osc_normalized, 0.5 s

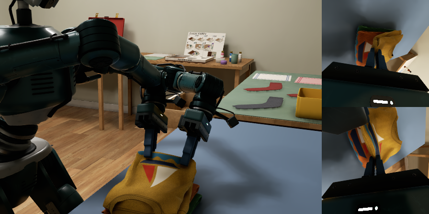R 376 40 908, 17 -57 -80, -6 -82 57, 6. L 476 39 905, -8 -57 -82, 2 -82 57, 7. Base. Camera 749 -758 1262, -38 89 -25, 92 40 1

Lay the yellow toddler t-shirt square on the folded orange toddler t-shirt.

[-0.004, 0.058, -0.155, -0.012, -0.002, -0.001, 0.92, -0.004, 0.055, -0.155, -0.022, 0.006, 0.012, 0.91, 0.000, 0.000, 0.000]
